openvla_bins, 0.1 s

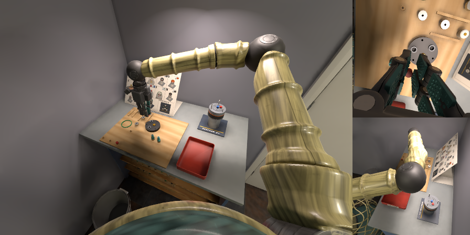R -170 -31 736, 0 73 68, 44 -61 66, 14. Base. Head -13 43. Camera 1522, 0 -73 -68

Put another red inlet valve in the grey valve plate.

148 122 128 128 134 133 23 128 128 128 128 128
